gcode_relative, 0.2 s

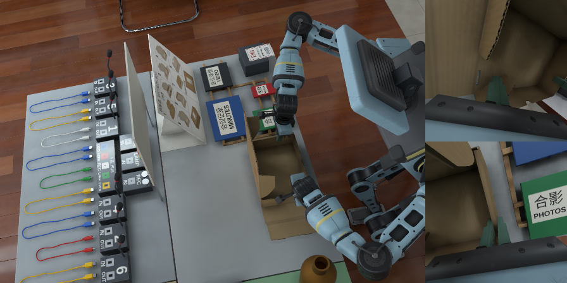R 478 -183 835, 13 -1 -99, -3 -100 1, 9. L 475 47 813, -1 -46 -89, -1 -89 46, 0. Base. Camera 773 825 2407, -2 -56 -83, -98 18 -10

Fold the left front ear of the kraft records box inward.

T1 G91 G1 X0.0 Y0.0 Z0.0 A0.0 B0.0 C0.0 S0.0
T2 G91 G1 X-16.2 Y-13.6 Z-1.4 A-0.2 B0.2 C-0.1 S0.0
